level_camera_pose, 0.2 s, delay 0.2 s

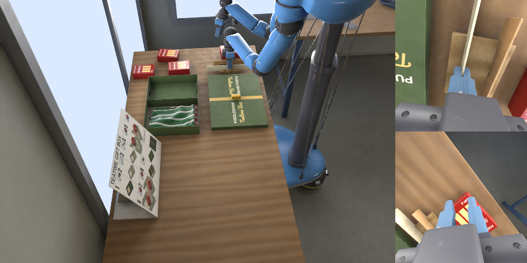R 75 1255 1926, -18 98 10, 45 0 89, 24. L 135 1357 1731, 1 100 0, -3 0 100, 2. Base. Camera 1397, -3 75 67, 100 4 0
R519814731482598510545500589024 L534839683501600500497500600002 B500500500

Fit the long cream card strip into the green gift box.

R519814731481598510545500590024 L530823681500600501497499600000
